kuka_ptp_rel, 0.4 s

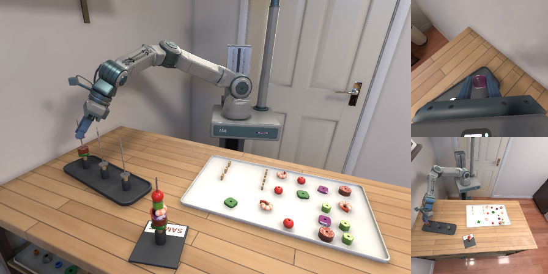R joints 76 65 71 71 -89 60 -122, 578 -544 143, 29 -49 -82, -86 -51 0, 32. Torso joints 546. Camera 1259 -88 471, -90 -5 -42, -7 100 3

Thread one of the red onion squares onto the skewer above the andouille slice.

PTP_REL {A1 -0.20, A2 1.35, A3 -2.53, A4 1.55, A5 -1.78, A6 -2.69, A7 2.62}
GRIP(30.9)
